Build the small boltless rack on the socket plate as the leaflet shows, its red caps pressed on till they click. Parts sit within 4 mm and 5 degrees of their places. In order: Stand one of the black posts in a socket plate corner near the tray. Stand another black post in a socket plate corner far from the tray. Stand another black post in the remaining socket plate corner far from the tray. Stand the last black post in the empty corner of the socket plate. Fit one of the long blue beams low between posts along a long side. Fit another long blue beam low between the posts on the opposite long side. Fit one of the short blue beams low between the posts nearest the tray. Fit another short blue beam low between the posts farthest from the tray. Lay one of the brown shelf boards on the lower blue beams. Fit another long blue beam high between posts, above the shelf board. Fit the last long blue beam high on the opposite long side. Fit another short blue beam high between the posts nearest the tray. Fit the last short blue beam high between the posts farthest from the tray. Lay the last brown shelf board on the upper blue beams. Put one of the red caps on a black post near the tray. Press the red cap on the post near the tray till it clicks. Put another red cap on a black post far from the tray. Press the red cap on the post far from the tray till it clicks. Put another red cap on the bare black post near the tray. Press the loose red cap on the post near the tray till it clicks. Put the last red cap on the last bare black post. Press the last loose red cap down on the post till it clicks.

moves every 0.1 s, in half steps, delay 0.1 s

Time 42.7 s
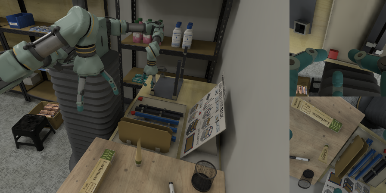C534 R456590383500600500526500597142t500418647i571541647m429541647e396563365 L510661511498600502532502405038t500527647i523487647m477486647e524583577

L452574416495602498500
L465568441495586498500
L480556465497566497500
L492534486497538499500
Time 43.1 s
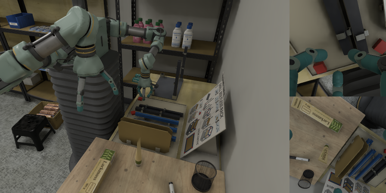C534 R456590383500600500526500597142t500418647i571541647m429541647e396563365 L504672499499600500481500402038t500527647i523487647m477486647e525588563

hold
hold
hold
L499498503500500500500
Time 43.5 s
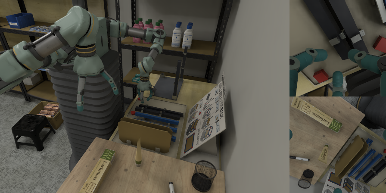C534 R456590384500600500526500597142t500418647i571541647m429541647e396563365 L503676498499600500470500405038t500527647i523487647m477486647e525590560

hold
hold
L504518509499500498500
L509536516499502498500
L507542516
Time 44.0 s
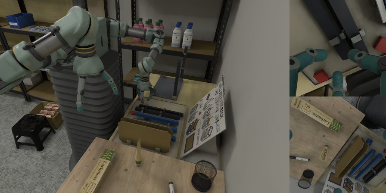C534 R456590383500600500526500597142t500418647i571541647m429541647e396563365 L504677498500600500470500405038t500527647i523487647m477486647e524592561

L503532507
L497520499
L496512491
L493504490
